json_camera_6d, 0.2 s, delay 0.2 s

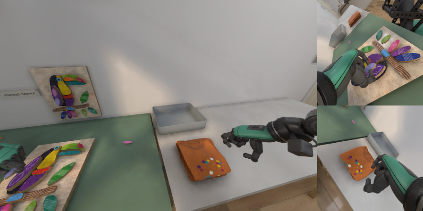R 285 171 388, 0 88 48, -61 -38 69, 23, tips 17 21 107, 16 73 107, 6 43 74, -10 41 66, -21 39 59. L -550 258 403, 0 88 48, -99 5 -10, 7, tips 18 -31 106, 18 -63 107, 7 -44 64, -10 -41 57, -22 -42 52. Base. Camera 1288, -1 -88 -48
{"right": {"position": [0.285, 0.171, 0.388], "rotation": [-0.789, 0.297, -0.538, -0.614, -0.377, 0.693], "gripper": 0.023, "thumb": [0.017, 0.021, 0.107], "index": [0.016, 0.073, 0.107], "middle": [0.006, 0.043, 0.074], "ring": [-0.010, 0.041, 0.066], "little": [-0.021, 0.039, 0.059]}, "left": {"position": [-0.550, 0.258, 0.403], "rotation": [0.110, 0.473, -0.874, -0.994, 0.054, -0.096], "gripper": 0.007, "thumb": [0.018, -0.031, 0.106], "index": [0.018, -0.063, 0.107], "middle": [0.007, -0.044, 0.064], "ring": [-0.010, -0.041, 0.057], "little": [-0.022, -0.042, 0.052]}, "base": [0.000, 0.000, 0.000]}

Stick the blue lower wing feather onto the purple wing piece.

{"right": {"position": [0.285, 0.171, 0.388], "rotation": [-0.789, 0.297, -0.538, -0.614, -0.377, 0.693], "gripper": 0.023, "thumb": [0.017, 0.020, 0.107], "index": [0.016, 0.073, 0.107], "middle": [0.006, 0.043, 0.074], "ring": [-0.010, 0.041, 0.065], "little": [-0.021, 0.039, 0.059]}, "left": {"position": [-0.550, 0.265, 0.406], "rotation": [0.093, 0.470, -0.878, -0.996, 0.051, -0.078], "gripper": 0.003, "thumb": [0.018, -0.034, 0.105], "index": [0.018, -0.059, 0.106], "middle": [0.007, -0.044, 0.064], "ring": [-0.011, -0.042, 0.057], "little": [-0.021, -0.041, 0.052]}, "base": [0.000, 0.000, 0.000]}
